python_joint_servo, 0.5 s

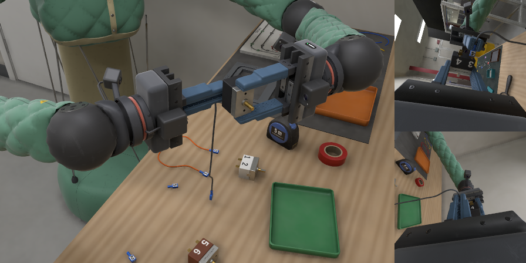R joints 73 16 -52 64 -40 67 -158, 957 94 301, -20 98 -1, 1 1 100, 4. L joints 72 33 -53 71 141 -53 23, 1010 113 316, 18 -98 0, 1 0 -100, 44. Torso joints 574. Camera 1431 -104 643, -73 26 -63, 33 94 0
right.servo_j([1.267, 0.286, -0.914, 1.109, -0.703, 1.169, -2.766])
right.gripper.move(0.004)
left.servo_j([1.256, 0.579, -0.923, 1.236, 2.462, -0.933, 0.395])
left.gripper.move(0.044)
torso.move(0.574)

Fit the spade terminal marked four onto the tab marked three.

right.servo_j([1.257, 0.305, -0.920, 1.151, -0.705, 1.135, -2.754])
right.gripper.move(0.000)
left.servo_j([1.253, 0.579, -0.923, 1.240, 2.467, -0.941, 0.398])
left.gripper.move(0.034)
torso.move(0.575)
